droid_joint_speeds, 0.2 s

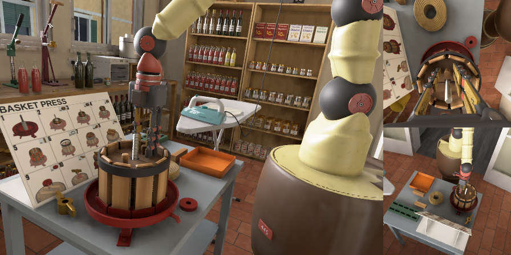R joints 22 9 32 97 0 42 -65, 516 -194 191, 0 0 -100, -68 73 0, 36. Torso joints 255. Base. Camera 644 467 460, -36 -89 -29, -93 34 11

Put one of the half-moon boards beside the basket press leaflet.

[0.00, 0.00, 0.00, 0.00, 0.00, 0.00, 0.00, 1.00, 0.000, 0.000, 0.000, 0.00]
